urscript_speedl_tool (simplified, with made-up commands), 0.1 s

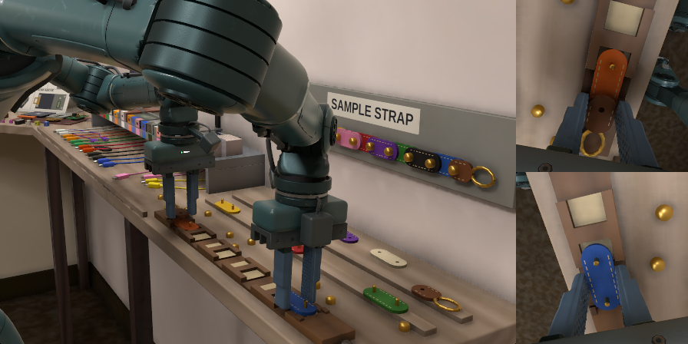R 46 343 708, -4 100 -5, 86 6 50, 27. L -134 334 1025, -1 100 1, -87 0 -49, 28. Base. Camera 359, 0 25 97, 100 0 0

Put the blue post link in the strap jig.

right: speedl(in_tool([0.009, 0.014, 0.000, 0.04, 0.02, 0.00]), a=5)
right: rq_move(208)
left: speedl(in_tool([0.001, 0.000, 0.030, -0.04, -0.02, 0.00]), a=5)
left: rq_move(192)
set_base([0.000, 0.000, 0.00])
